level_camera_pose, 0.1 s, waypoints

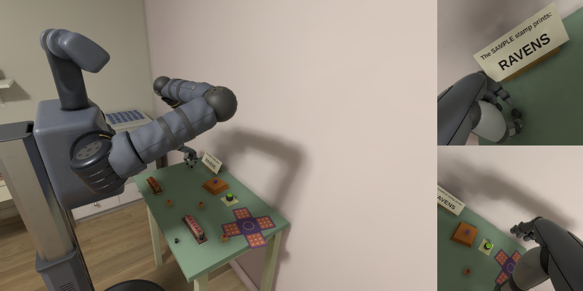R -115 379 915, 0 100 0, 84 0 54, 96, tips 15 -12 123, 21 106 124, 4 106 125, -13 107 122, -28 104 102. L -160 769 1284, 8 99 -12, -84 0 -54, 14, tips 15 -27 124, 16 -68 125, 7 -43 74, -10 -40 66, -21 -39 60. Base. Camera 795, 1 44 90, 100 -2 0
R471595479500600500584500554096t500500500i500500500m500500500r500500500l500500500 L460692571508599488416500446014t500500500i500500500m500500500r500500500l500500500 B500500500

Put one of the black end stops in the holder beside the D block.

L460693571508599489416501446009t500496500i500504500m500500501l500500499
